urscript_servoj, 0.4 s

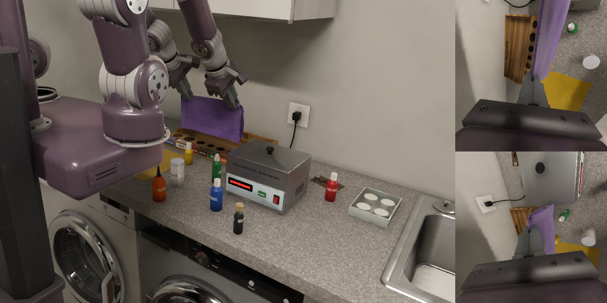R joints -8 -16 56 105 -90 5 7, 456 -155 276, 58 -1 -82, -82 0 -58, 4. L joints -33 -14 65 86 -57 22 173, 451 16 271, 57 0 -82, -82 1 -57, 4. Torso joints 895. Base. Camera -425 -734 579, 76 51 -40, 57 -82 5
servoj([-0.1392, -0.2774, 0.9705, 1.8380, -1.5765, 0.0935, 0.1183]) # right
rq_move(243) # right
servoj([-0.5795, -0.2382, 1.1404, 1.5059, -0.9977, 0.3770, 3.0222]) # left
rq_move(244) # left
set_torso([0.895])
set_base([0.000, 0.000, 0.0000])

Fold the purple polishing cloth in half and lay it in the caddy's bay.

servoj([-0.1380, -0.2866, 0.9811, 1.8334, -1.5793, 0.0963, 0.1206]) # right
rq_move(255) # right
servoj([-0.5809, -0.2413, 1.1457, 1.5038, -1.0035, 0.3817, 3.0280]) # left
rq_move(255) # left
set_base([0.002, 0.016, -0.0006])
